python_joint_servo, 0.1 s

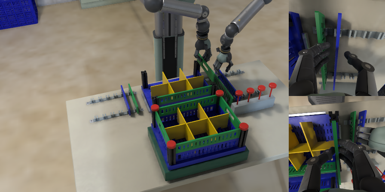R joints 96 -6 -107 93 -68 5 91, 414 124 220, -1 6 -100, -15 99 6, 2, tips 0 -11 144, 23 8 146, 0 8 146, -23 8 146. L joints 79 55 -116 116 -61 -21 66, 383 274 88, 0 0 -100, -14 99 0, 39, tips 0 29 145, 23 -27 147, 0 -28 147, -23 -28 146. Torso joints 876. Base. Camera 1978 -348 1314, -76 5 -65, 11 99 -6
right.servo_j([1.670, -0.107, -1.871, 1.623, -1.190, 0.082, 1.584])
right.gripper.move(0.002)
right.move_thumb(0.000, -0.011, 0.144)
right.move_index(0.023, 0.008, 0.146)
right.move_middle(0.000, 0.008, 0.146)
right.move_ring(-0.023, 0.008, 0.146)
left.servo_j([1.380, 0.953, -2.022, 2.030, -1.060, -0.364, 1.154])
left.gripper.move(0.039)
left.move_thumb(0.000, 0.029, 0.145)
left.move_index(0.023, -0.027, 0.147)
left.move_middle(0.000, -0.028, 0.147)
left.move_ring(-0.023, -0.028, 0.146)
torso.move(0.876)
base.move(0.000, 0.000, 0.000)

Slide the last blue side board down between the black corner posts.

right.servo_j([1.659, -0.107, -1.873, 1.617, -1.181, 0.074, 1.587])
right.gripper.move(0.000)
right.move_thumb(0.000, 0.016, 0.128)
right.move_index(0.023, -0.007, 0.138)
right.move_middle(0.000, -0.007, 0.139)
right.move_ring(-0.023, -0.009, 0.137)
left.servo_j([1.380, 0.952, -2.022, 2.029, -1.060, -0.363, 1.154])
left.move_thumb(0.000, 0.030, 0.145)
left.move_middle(0.000, -0.027, 0.147)
left.move_ring(-0.023, -0.027, 0.147)
